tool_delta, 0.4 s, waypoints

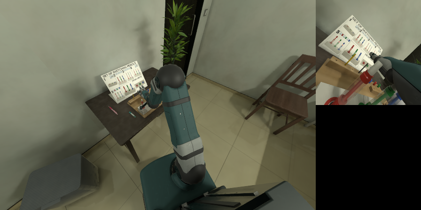R -115 646 647, -18 88 44, -33 -47 82, 29, tips 55 104 74, 27 143 97, 4 153 102. Base. Camera 728, 0 75 66, 100 0 0

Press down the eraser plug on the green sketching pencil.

R500495509500500500499t501500499i500500500m500500500 B500500500
